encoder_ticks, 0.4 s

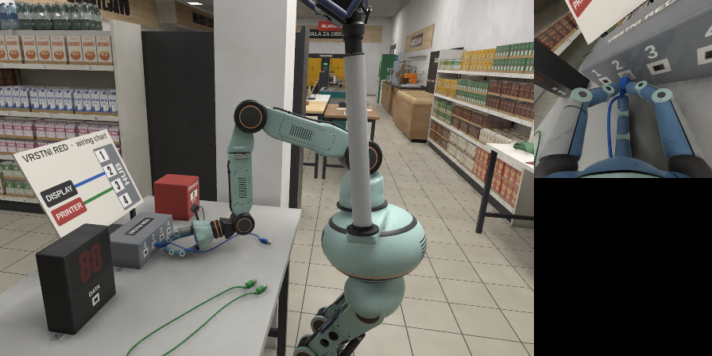R joints -30 58 117 -11 -79 151, 478 368 42, 72 66 -21, 14 -44 -89, 11, tips 0 -13 147, 12 7 147, -12 7 147. Torso joints 274. Base. Camera -285 1218 599, 42 -86 -29, -90 -44 2
1705,2710,3380,1920,1149,3761,11,0,-13,147,12,7,147,-12,7,147,274,0,0,2048

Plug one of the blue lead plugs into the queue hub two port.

1706,2710,3379,1915,1150,3762,0,0,-5,143,1,0,141,-1,1,141,274,0,0,2048
